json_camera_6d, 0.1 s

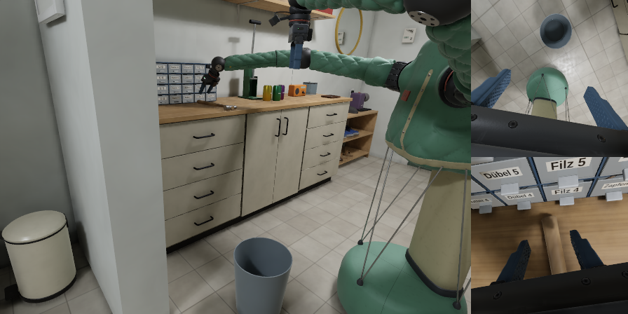R -197 -418 1720, -46 63 62, 66 -23 72, 60. L 201 -313 914, -4 94 33, 8 -33 94, 110. Camera 1132, 4 -94 -33
{"right": {"position": [-0.197, -0.418, 1.720], "rotation": [-0.593, -0.742, 0.311, 0.659, -0.226, 0.717], "gripper": 0.060}, "left": {"position": [0.201, -0.313, 0.914], "rotation": [-0.996, -0.062, 0.060, 0.077, -0.328, 0.942], "gripper": 0.110}}

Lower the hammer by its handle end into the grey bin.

{"right": {"position": [-0.204, -0.408, 1.730], "rotation": [-0.589, -0.743, 0.317, 0.665, -0.224, 0.712], "gripper": 0.049}, "left": {"position": [0.201, -0.313, 0.914], "rotation": [-0.996, -0.063, 0.059, 0.077, -0.329, 0.941], "gripper": 0.110}}
